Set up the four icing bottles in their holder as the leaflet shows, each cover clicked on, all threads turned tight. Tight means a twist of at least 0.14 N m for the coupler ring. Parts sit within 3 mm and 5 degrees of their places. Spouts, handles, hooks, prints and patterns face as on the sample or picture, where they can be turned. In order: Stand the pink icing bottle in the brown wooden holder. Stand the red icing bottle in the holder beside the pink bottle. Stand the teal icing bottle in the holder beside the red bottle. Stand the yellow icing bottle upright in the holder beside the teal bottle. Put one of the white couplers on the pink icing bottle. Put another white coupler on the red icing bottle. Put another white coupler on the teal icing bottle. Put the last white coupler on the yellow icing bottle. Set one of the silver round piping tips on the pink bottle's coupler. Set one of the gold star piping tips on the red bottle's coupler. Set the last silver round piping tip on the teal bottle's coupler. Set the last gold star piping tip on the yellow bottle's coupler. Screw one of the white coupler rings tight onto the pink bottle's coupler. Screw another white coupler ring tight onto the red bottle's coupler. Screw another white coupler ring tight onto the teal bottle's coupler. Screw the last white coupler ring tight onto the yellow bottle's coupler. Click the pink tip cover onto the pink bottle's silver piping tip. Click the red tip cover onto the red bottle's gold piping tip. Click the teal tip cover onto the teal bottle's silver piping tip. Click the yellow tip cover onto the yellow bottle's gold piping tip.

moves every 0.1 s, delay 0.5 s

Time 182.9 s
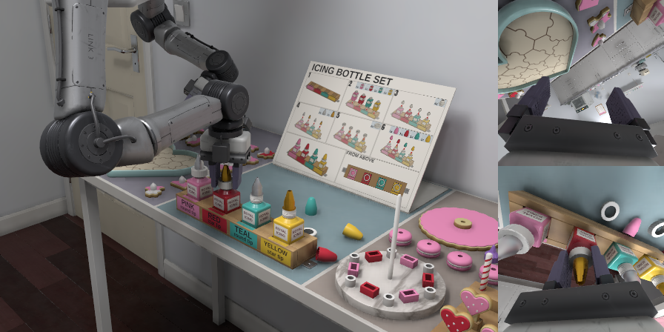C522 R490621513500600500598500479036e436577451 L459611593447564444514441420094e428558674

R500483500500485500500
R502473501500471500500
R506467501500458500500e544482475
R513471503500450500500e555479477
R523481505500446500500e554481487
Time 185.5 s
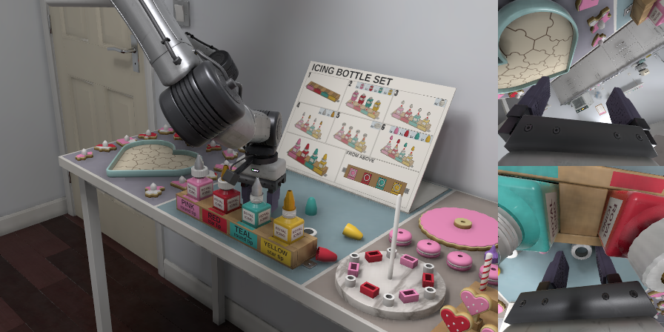C522 R508637518500600500412500547046e485559447 L459611593447564444514441420094e428558674

R500512501
R501507500
hold
hold
hold
R499500500500500499480
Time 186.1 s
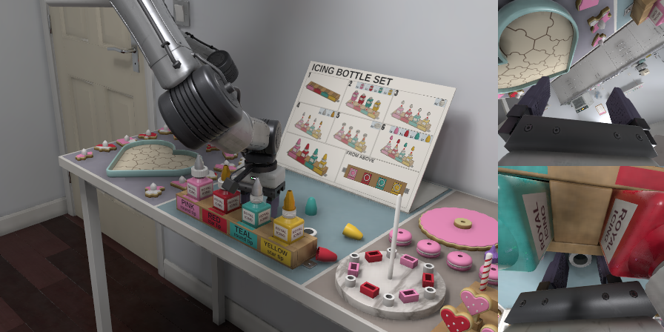C522 R508642519500600500412500547046e484560449 L459611593447564444514441420094e428558674

hold
hold
hold
hold
hold
hold
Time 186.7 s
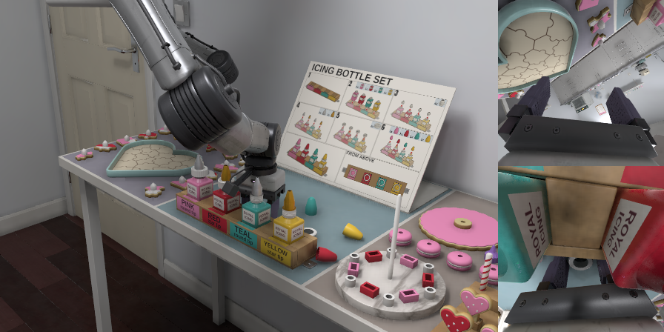C522 R508644519500600500412500547046e484561449 L459611593447564444514441420094e428558674

hold
R502494500500498500500e507495499
R505484499499494500500e511490496
R515474498499482500500
R526466498500465501500
R533463499500452501500
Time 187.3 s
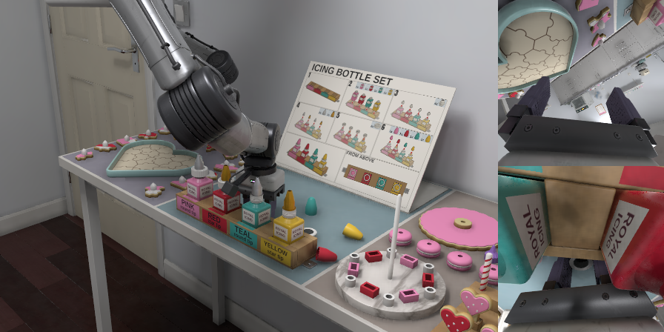C522 R508644519501600500412500547034e483561449 L459611593447564444514441420094e428558674

R533465498500447500500
R529469498500446500500
R527471498500446501500
R525471497500445500500
R521470493500445500500
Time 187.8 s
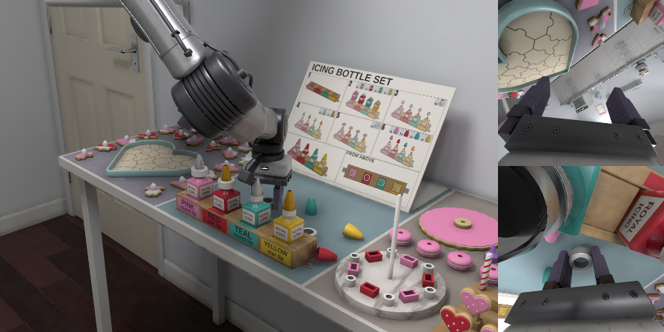C522 R516632518500600500401500512034e495550447 L459611593447564444514441420094e428558674

R510472488500445500500
R496475482499445500500
R482483479499445500500e500470481
R472492478500445501500
R465499479500446501500
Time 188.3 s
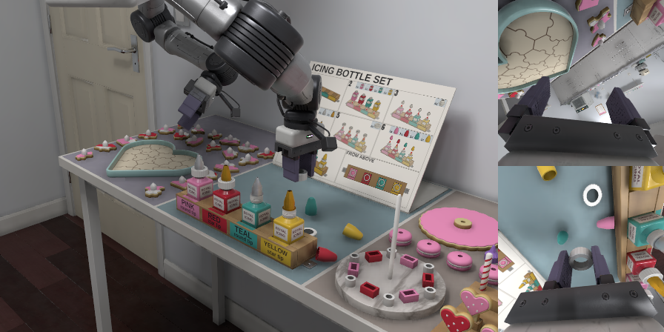C522 R530617517500600500429500429034e506535447 L459611593447564444514441420094e428558674

R460504479499446500500
R460505480500452500500
R464505482500463501500
R474503487500476500500
R487502493500488500500
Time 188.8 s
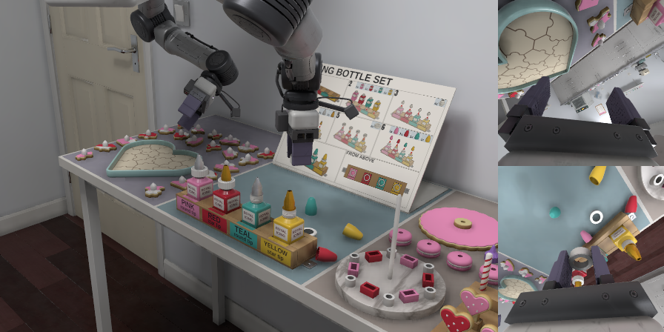C522 R524606506500600500533500406034e508517437 L459611593447564444514441420094e428558674

R496501498
hold
R500500500500500500500
R500500500
hold
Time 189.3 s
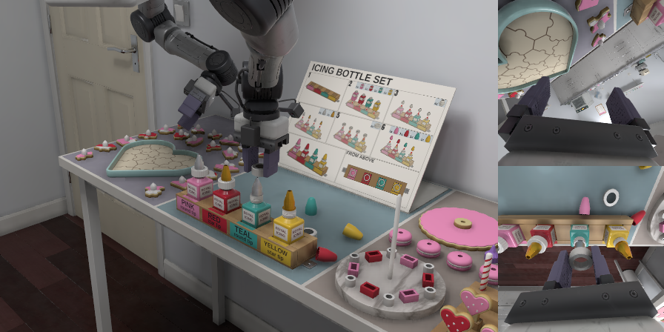C522 R506608497500600500585500448034e503514430 L459611592447564444514441420094e428558674

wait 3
R500509501
R501518501
R501522502
R501520501
R499513500
R498505499
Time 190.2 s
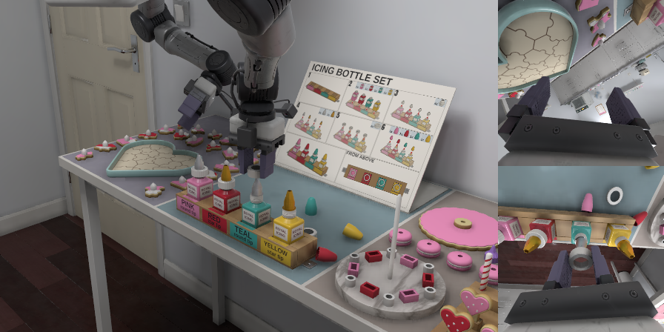C522 R506608497500600500586500449034e503515431 L459611592447564444514441420094e428558674

R499500498
R500500498
R502500499
R502500500
R502499501
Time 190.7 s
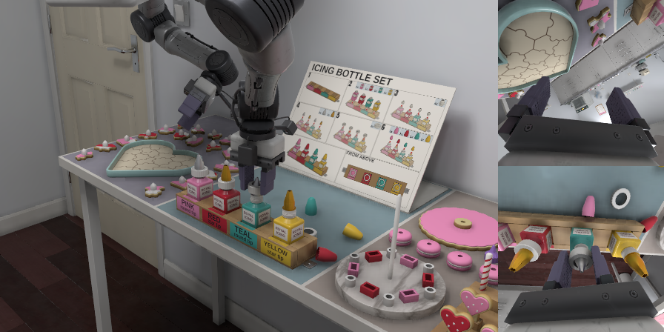C522 R506617498500600500586500449034e504521433 L459611593447564444514441420094e428558674

R500500502
hold
R499501500
R499503499e503498502
R500504499e503499503
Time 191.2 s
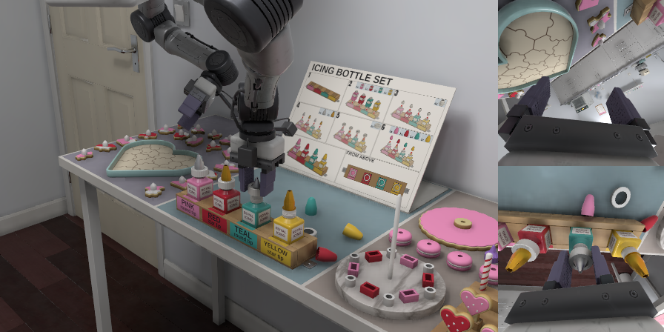C522 R506617497500600500586500449034e503520433 L459611593447564444514441420094e428558674

R500503500e501501502
Re499502500
hold
hold
R501502500
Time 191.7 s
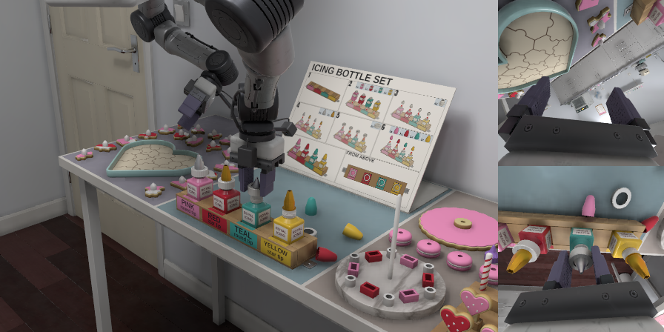C522 R506618497500600500586500449034e504520434 L459611592447564444514441420094e428558674

R501505500500502500500
R500504500500515500500
R500502500500531500500
R500502500500545500500
R500502500500554500500
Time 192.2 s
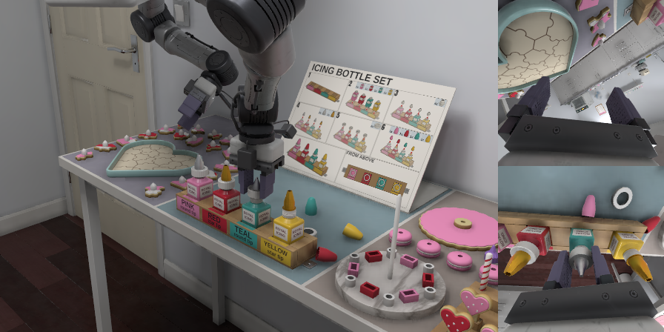C522 R506619497500600500586500449034e504521434 L459611592447564444514441420094e428558674

R500502501500558500500
R500502501500559500500
R500502500500559500500
R500502500500559499500e483515495
R500502500500559499500
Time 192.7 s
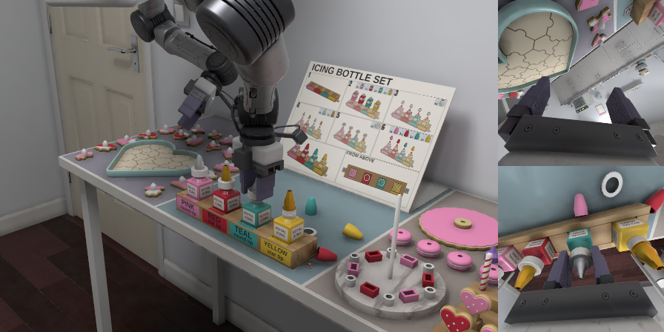C522 R506620497500600500551500414034e497527430 L459611592447564444514441420094e428558674

R500502500500559500500
R500502500500559500500
R500502500500559499500
R500502500500558499500
R500502500501559500500e484514500
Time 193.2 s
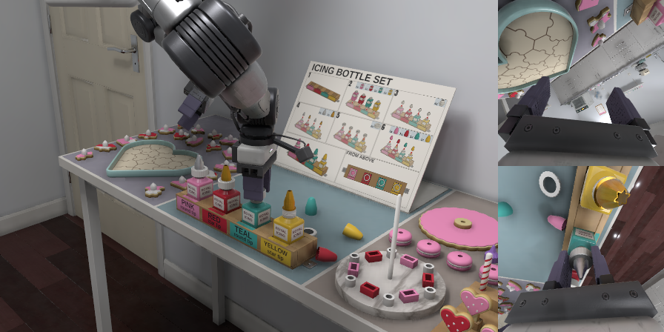C522 R506620497500600500458500409034e489535427 L459611592447564444514441420094e428558674

R501502500500559500500
R501502500500559500500
R500502501500559499500
R500502500500559499500
R501502500500559500500
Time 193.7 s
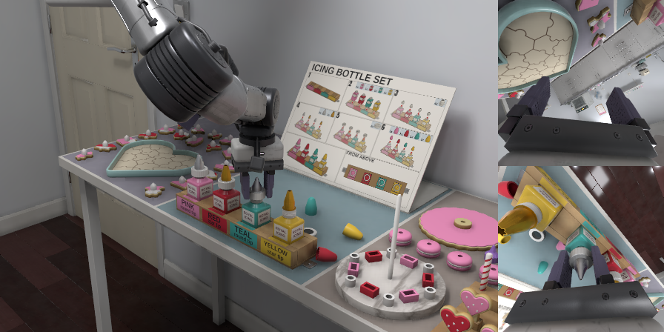C522 R506620497500600500400500493034e480543426 L459611592447564444514441420094e428558674

R501501500500559500500e484514505
R501501501500559499500
R501501501500559499500
R501501500500559500500
R501501500500559500500
